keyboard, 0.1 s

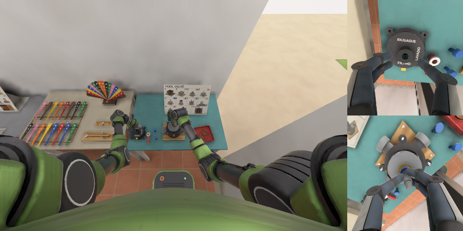R -2 874 425, 3 100 -3, 71 -4 -70, 3, tips 0 -10 145, 12 10 146, -12 11 147. L -324 947 406, -2 100 0, 100 2 1, 53, tips 0 36 145, 12 -34 146, -12 -34 146. Base. Head 0 60. Camera 1819, 0 87 50, 100 0 0

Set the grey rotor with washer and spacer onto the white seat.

R> f1 k2 l1 x3 L> d1 f4 s1
